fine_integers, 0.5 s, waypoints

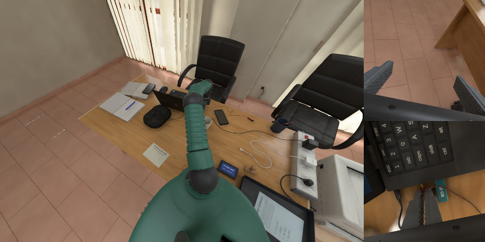R 284 -729 19, -1 0 -100, 13 -99 0, 6. L 332 499 193, 63 -42 -66, -42 -89 17, 110. Base. Head -58 53. Camera 70 -63 772, 32 -51 -79, -85 -53 0
28391,-72876,1867,31315,2052,-127,567,33193,49907,19268,25556,-4696,10830,11000,0,0,0,-10134,9186

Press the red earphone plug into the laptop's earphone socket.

29568,-72713,1730,31322,2059,-73,0,33255,49878,19275,25557,-4697,10831,11000,1,-19,4,-10129,9186
